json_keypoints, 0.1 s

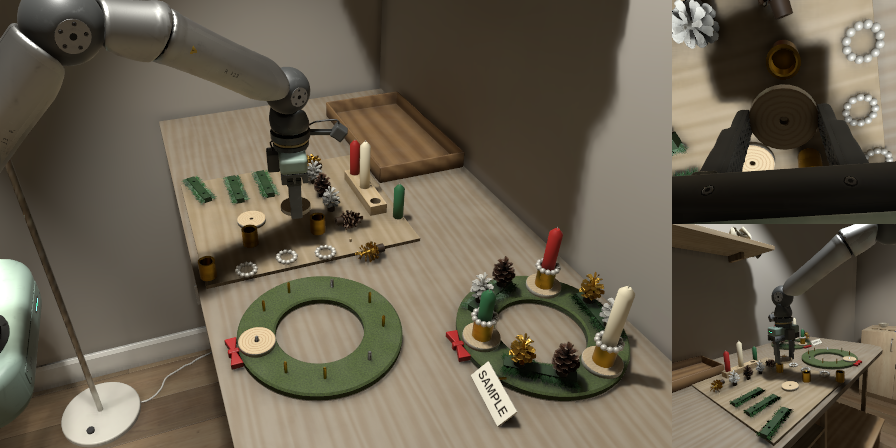R 615 150 964, 1 0 -100, -20 -98 0, 54. Camera 387 -767 1572, 26 78 -57, 94 -33 -1
{"arm": {"points": [613.6, 149.3, 1084.0, 622.2, 185.8, 964.2, 607.4, 113.4, 963.9]}}

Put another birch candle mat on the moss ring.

{"arm": {"points": [617.3, 96.4, 1092.0, 625.1, 130.4, 972.1, 611.3, 62.8, 971.9]}}
